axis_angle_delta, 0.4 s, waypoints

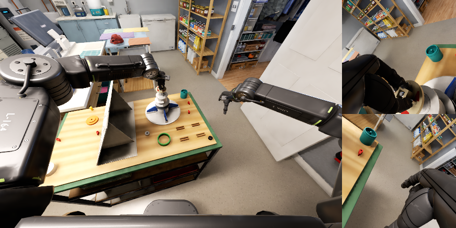R 575 -280 153, 0 0 -100, 100 0 0, 61, tips 13 -11 103, 12 89 104, 6 37 62, -8 34 56, -18 32 50. L 667 50 214, 9 -1 -100, -96 26 -9, 16, tips 13 -21 105, 20 -46 107, 5 -53 104, -9 -36 47, -18 -35 43. Base. Head 0 49. Camera 133 -1 589, 66 0 -75, 0 -100 0

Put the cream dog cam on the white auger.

right position: 0.0 0.0 0.0; thumb: 0.0 0.0 0.0; index: 0.0 0.0 0.0; middle: 0.0 0.0 0.0; ring: 0.0 0.0 0.0; little: 0.0 0.0 0.0
left position: 0.1 0.0 -1.5; gripper: 0.1; thumb: 0.3 -1.8 -0.5; index: -0.3 1.4 -0.6; middle: 0.0 0.4 -0.1; ring: 0.0 0.0 0.0; little: 0.0 0.0 0.0
base: 0.0 0.0 0.0
head: 0.1 0.0
